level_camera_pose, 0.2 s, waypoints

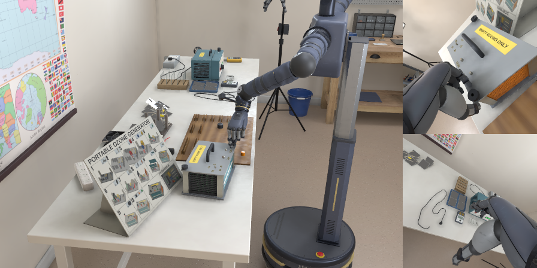R 430 365 2504, 0 100 0, -94 0 33, 96, tips 15 -12 123, 21 106 124, 4 106 125, -13 107 122, -28 104 102. L 133 779 1589, -1 100 0, 37 1 93, 22, tips 15 -21 125, 15 -73 126, 6 -43 74, -10 -40 66, -22 -39 60. Base. Camera 909, 0 42 91, 100 0 0
R608591876500600500406500533096t500500500i500500500m500500500r500500500l500500500 L533695647499600500537501593022t500500500i500500500m500500500r500500500l500500500 B500500500

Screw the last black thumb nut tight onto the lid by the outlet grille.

R607591876 L533692647500600500538500593020t499501499i500503500
